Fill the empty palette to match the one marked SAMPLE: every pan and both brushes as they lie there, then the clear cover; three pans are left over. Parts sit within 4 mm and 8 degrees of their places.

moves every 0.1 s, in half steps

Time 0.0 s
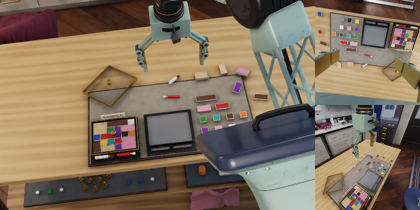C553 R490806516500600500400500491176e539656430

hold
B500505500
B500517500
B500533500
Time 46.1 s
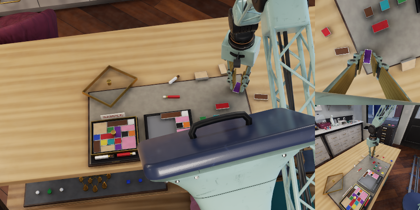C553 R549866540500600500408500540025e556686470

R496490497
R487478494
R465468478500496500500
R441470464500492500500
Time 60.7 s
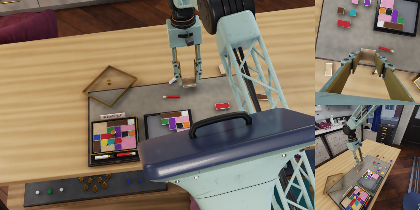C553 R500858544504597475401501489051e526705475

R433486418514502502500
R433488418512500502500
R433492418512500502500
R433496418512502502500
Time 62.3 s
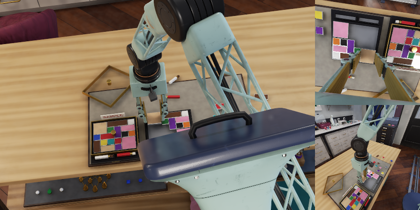C553 R468860504500600500400500492051e504679446

R498514500
R500512500
R500508502
R501506504
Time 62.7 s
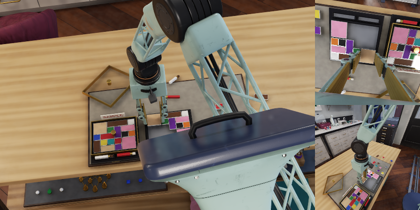C553 R468862504500600500400500492051e503680447

R501502504
R499500504500500500515
R500500502500498500506
hold
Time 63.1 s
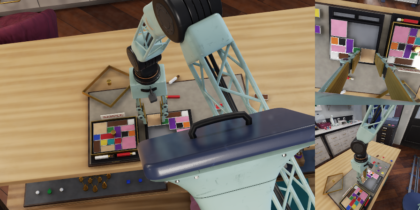C553 R468863505500600500400500491060e503681448

hold
hold
hold
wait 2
R508492501
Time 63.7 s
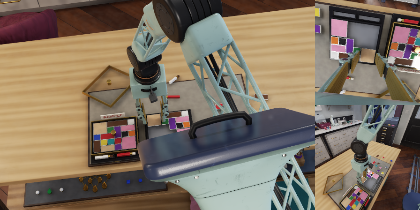C553 R468863505500600500400500491057e503681448

R520486501
R548482502
R573488502500500500479
R594490506500498500500
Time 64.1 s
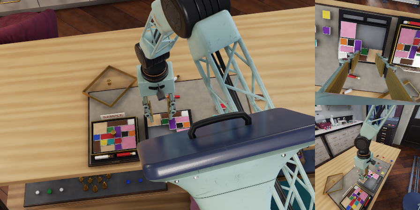C553 R477860505500600500400500491057e509677448

R605492505
R608494506500496498500
R607496506498496498500
R607496506498496498500
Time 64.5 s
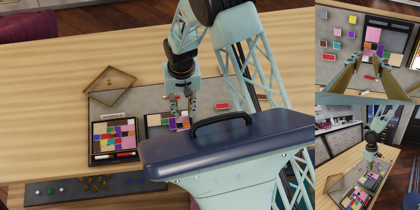C553 R498858506499600501401499488036e523673450

R608498506498496498500
R609502504501496496500
R609502504501496496500
R607502504499496496500
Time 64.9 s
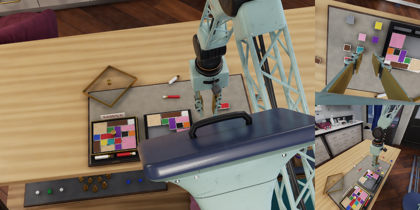C553 R521858507499600501401499485036e537670453

R608502506498496498500
R608504506
R608504506501496496500
R607504506501496496500
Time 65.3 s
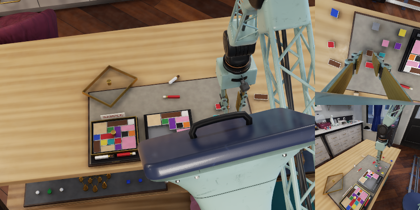C553 R543859509498600500402498483036e552669455

R607506506501496496500
R608510506501496496500
R607514506
R595516504499496496500
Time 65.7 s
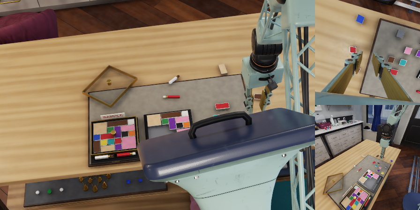C553 R562860510499600500402499480036e567670458

R579518503
R552520503501498496500
R528518503
R510510502
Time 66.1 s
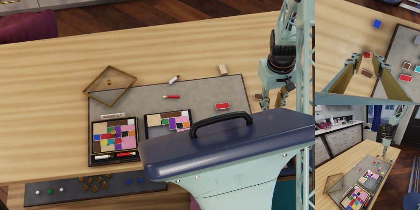C553 R577865510499600500402499478036e576673460

hold
hold
hold
R498510500
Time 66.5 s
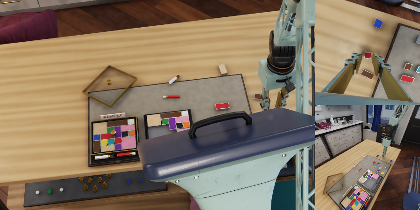C553 R577865511500600500402500478036e575673460

R496516497
R496520499
R498514500
R500510500
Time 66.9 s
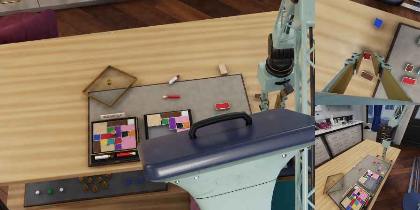C553 R577868510500600500402500478036e575676462

hold
hold
R500500500500500500487
hold
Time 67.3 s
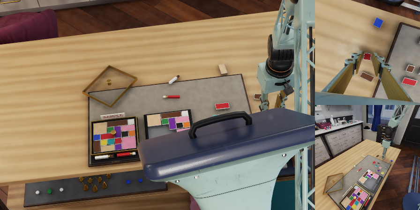C553 R577869510500600500402500478036e575676463

hold
hold
R500500500500500500496
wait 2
R494488499
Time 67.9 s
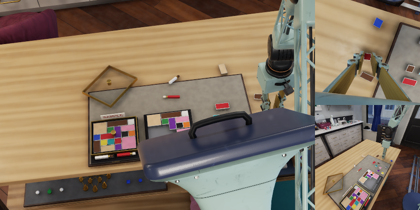C553 R577869510500600500402500478025e575676463

R482478497
R455470490
R428472484
R404472478498504500500
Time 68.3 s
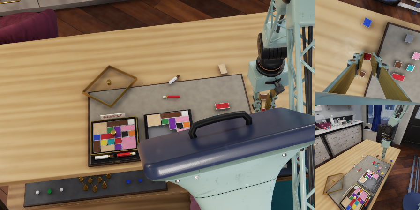C553 R566863508501600501402501479025e569672459

R393476474
R387482473498504502500
R385484473499504504500
R385486475499506504500
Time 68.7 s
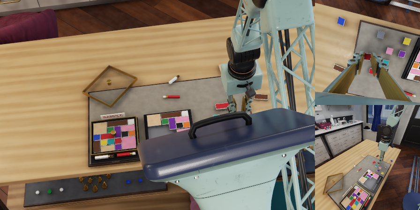C553 R543859502502600501402502482025e552668454

R385490475499506504500
R385492473497506504500
R385492473497504504500
R385494475497504504500
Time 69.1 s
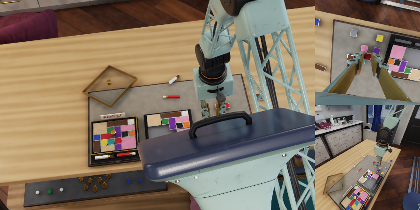C553 R519857497502600500401502486025e536666448

R385496475499506504500
R385498475499506504500
R387500473499504504500
R398506477499504504500
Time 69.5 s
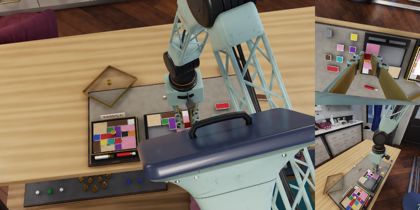C553 R496857491502600501401502489025e520667443

R414512481499504504500
R441514488
R465514492
R486510498
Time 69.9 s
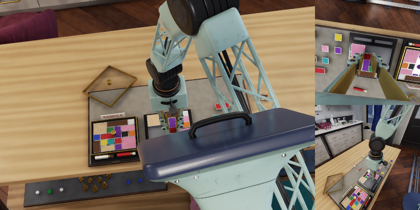C553 R486859489502600500400502491025e511670441

hold
hold
R502500500500502502500
hold
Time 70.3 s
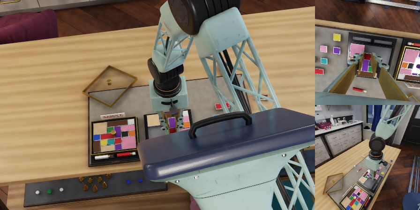C553 R485860489500600500400500491025e511670442

hold
R498504498
R498510498
R498514500
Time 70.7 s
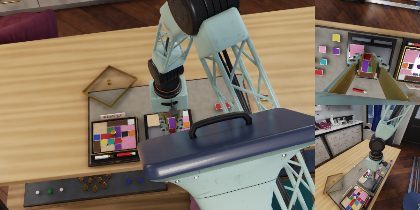C553 R485861489500600500400500492025e511671442

R500512500
R503508505
R507504507
R507502507
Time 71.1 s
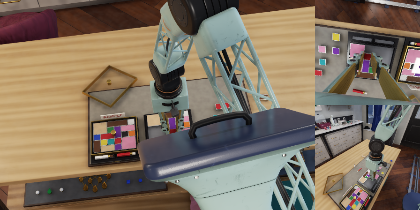C553 R486862490500600500400500492025e511672444

R503500505500500500515
R502500502500500500506
hold
hold
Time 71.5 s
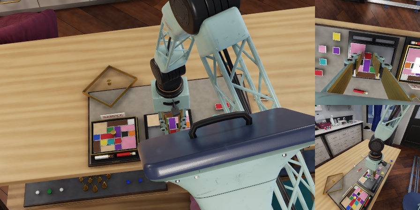C553 R486863490500600500400499492032e512672444

hold
hold
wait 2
R506488503
R515478509500500500531
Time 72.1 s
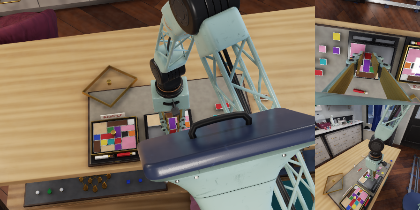C553 R486862490500600500400500492031e512672444

R537470522
R561474537
R583480550
R592486556
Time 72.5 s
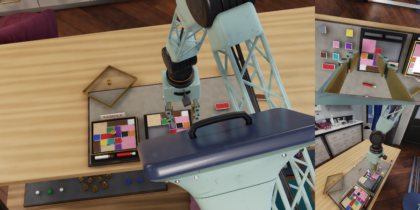C553 R498856497499600500400499492062e521668445

R596494559500500498500
R598500559
R598506559
R596512559
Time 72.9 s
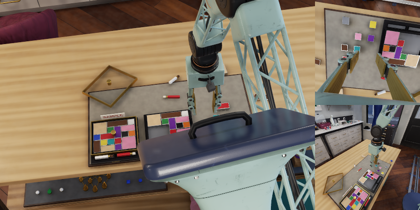C553 R515856508499600499400499491062e536670452

R585518551
R568524544
R544526528
R522522514
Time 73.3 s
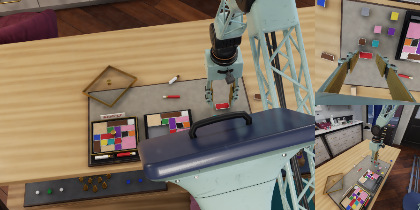C553 R532860518499600499400499492062e545675459

R508514503
hold
hold
hold
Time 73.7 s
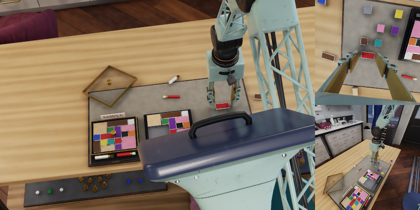C553 R533862519500600500400500492062e545676460

R498508500500498500500
R496514499
R498518500
R498514500
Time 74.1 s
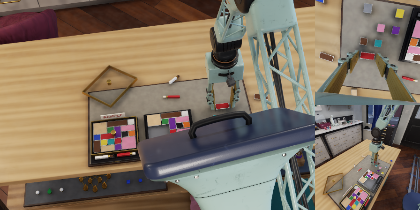C553 R532864519500600500400500491062e544677461

R500508500
hold
hold
R500500500500500500486
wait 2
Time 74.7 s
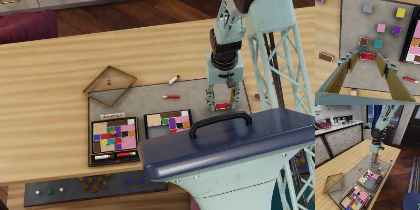C553 R532865518500600500400500491062e544678462

hold
hold
hold
hold
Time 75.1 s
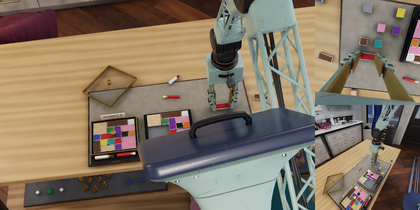C553 R532866518500600500400500491051e544678462

hold
R500500500500500500496
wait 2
R496490499
R488478496
R466468486
R439468476
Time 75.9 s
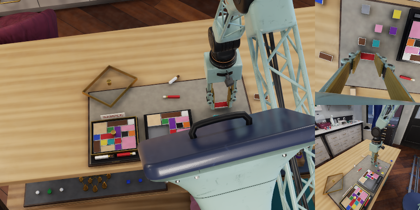C553 R529862517499600500400499491051e543675459

R417474466
R407478460
R404484457
R404488457
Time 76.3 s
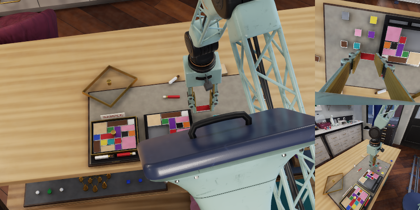C553 R511857510501600501400501491051e530671452

R403492459
R403494461498502502500
R401498461
R403504459
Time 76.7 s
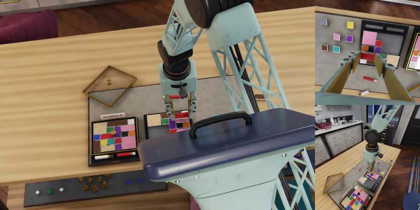C553 R491856502502600500400502492051e517671446

R413510463
R428514470499500504500
R453516480
R476516488
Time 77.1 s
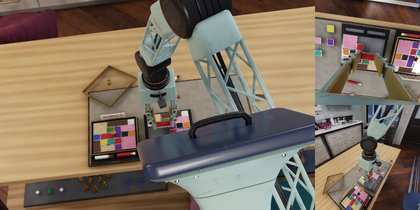C553 R476858495502600500400502492051e507673442

R492510497
hold
hold
hold
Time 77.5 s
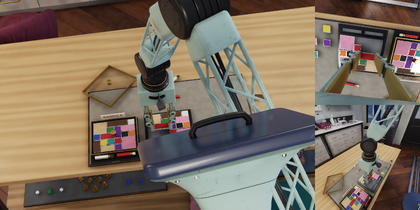C553 R475859494500600500400500492051e507673443

hold
R498506500
R496512499
R496516499
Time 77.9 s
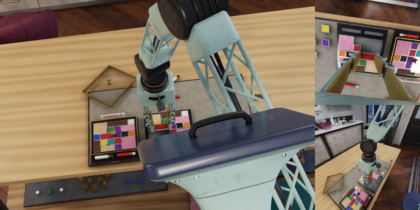C553 R475860494500600500400500492051e506674443

R500512502
R503508505
R507506507
R507502505
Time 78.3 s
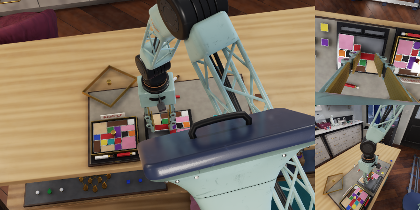C553 R475863495500600500400500492051e506676444

R503502505500498500515
R502500502502498500506
hold
hold
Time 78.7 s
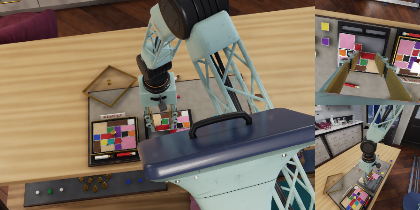C553 R476862496500600500400500491057e506676445

hold
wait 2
R504490501
R514478502
R539470509
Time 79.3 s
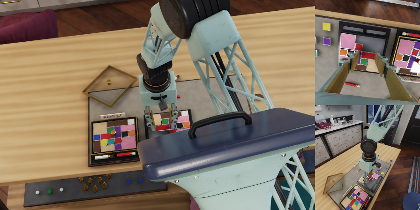C553 R477860496500600500400500491057e507674444

R567474513498500500479
R590480517
R600486519
R606494522
